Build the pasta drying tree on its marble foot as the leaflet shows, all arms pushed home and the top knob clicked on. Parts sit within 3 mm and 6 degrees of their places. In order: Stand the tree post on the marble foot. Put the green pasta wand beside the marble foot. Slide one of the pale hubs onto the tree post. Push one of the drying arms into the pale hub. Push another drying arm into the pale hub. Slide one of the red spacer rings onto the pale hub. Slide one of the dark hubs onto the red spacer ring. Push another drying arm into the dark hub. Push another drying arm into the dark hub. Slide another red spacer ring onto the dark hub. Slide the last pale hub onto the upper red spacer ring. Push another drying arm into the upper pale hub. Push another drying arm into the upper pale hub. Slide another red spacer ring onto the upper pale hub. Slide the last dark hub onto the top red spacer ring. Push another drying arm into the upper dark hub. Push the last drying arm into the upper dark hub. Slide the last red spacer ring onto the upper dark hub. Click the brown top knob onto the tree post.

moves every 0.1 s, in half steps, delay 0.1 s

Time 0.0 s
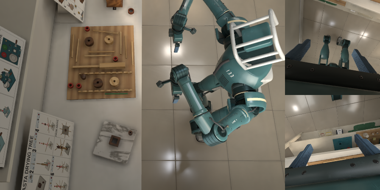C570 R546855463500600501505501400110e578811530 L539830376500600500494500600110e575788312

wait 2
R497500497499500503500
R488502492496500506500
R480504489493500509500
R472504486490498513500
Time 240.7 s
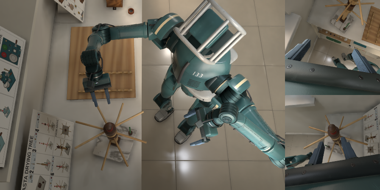C570 R456790345516577438403501477044e450795437 L548787315448585491484500599110e636775289

hold
hold
hold
hold
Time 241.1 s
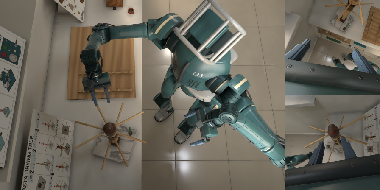C570 R456790345516577438403501477044e450795437 L548787315448585491484500599110e636775289

hold
hold
hold
hold
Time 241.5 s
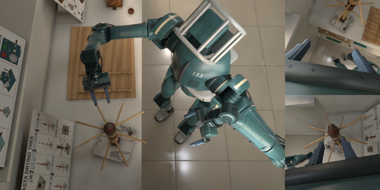C570 R456790345516577438403501477044e450795437 L548787315448585491484500599110e636775289

done
